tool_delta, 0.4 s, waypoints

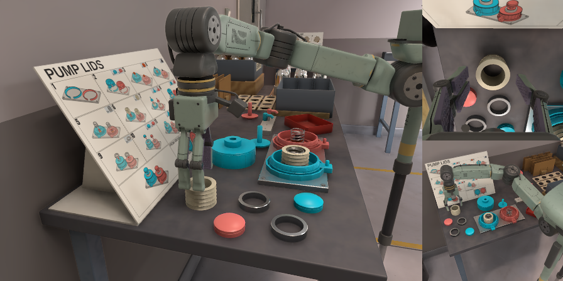R -27 249 503, 0 100 0, 30 0 96, 76. Base. Camera 315, -1 35 94, 100 2 0

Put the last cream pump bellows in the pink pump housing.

R501500524500500499500 B500500500
